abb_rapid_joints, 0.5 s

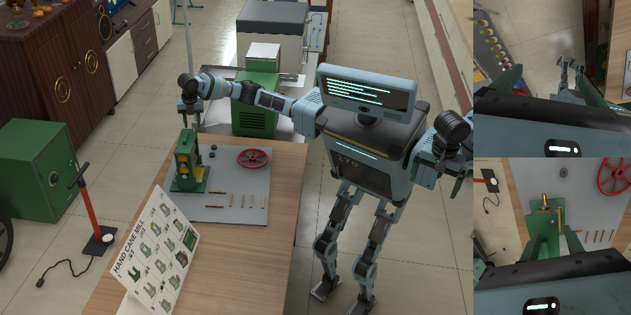R joints 22 88 31 74 81 -115 -61, 347 -699 283, 1 0 -100, -68 73 0, 46. L joints 21 130 42 102 -41 107 -143, 348 334 493, 0 0 -100, 0 -100 0, 110. Torso joints 408. Base. Camera 1457 558 1390, -58 -53 -62, -65 76 -3
T_ROB_R: MoveAbsJ [22.0,88.3,31.2,74.5,80.9,-114.9,-60.7], vmax, fine, tool0;
T_ROB_R: g_MoveTo 45.6;
T_ROB_L: MoveAbsJ [20.8,130.4,42.3,101.6,-41.1,107.2,-142.5], vmax, fine, tool0;
T_ROB_L: g_MoveTo 110.0;
Set_torso [408.5];
Set_base [0.0,0.0,0.0];

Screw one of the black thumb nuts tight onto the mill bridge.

T_ROB_R: MoveAbsJ [-3.6,86.6,57.2,75.9,80.2,-115.3,-63.1], vmax, fine, tool0;
T_ROB_L: MoveAbsJ [20.7,130.4,42.0,102.0,-41.1,106.8,-142.5], vmax, fine, tool0;
Set_torso [410.8];
Set_base [0.0,-0.1,0.0];
